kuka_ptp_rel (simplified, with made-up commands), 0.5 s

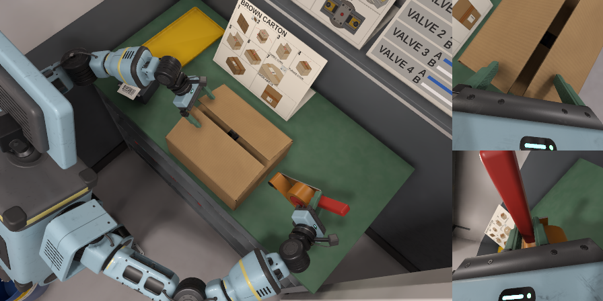R joints 80 76 -36 63 125 -43 -8, 628 -644 1115, 94 24 -25, 2 -75 -67, 22. L joints 118 -4 -75 58 87 -69 -7, 608 -158 1057, 22 -52 -82, -93 -37 -1, 110. Torso joints 413. Base. Camera 199 -616 2199, 29 24 -93, 70 -71 3

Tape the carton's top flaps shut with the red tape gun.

R: PTP_REL {A1 -7.90, A2 -0.26, A3 1.22, A4 0.29, A5 9.20, A6 3.78, A7 -5.11}
R: GRIP(0.3)
L: PTP_REL {A1 -4.12, A2 1.06, A3 -1.61, A4 2.68, A5 -2.88, A6 3.00, A7 1.01}
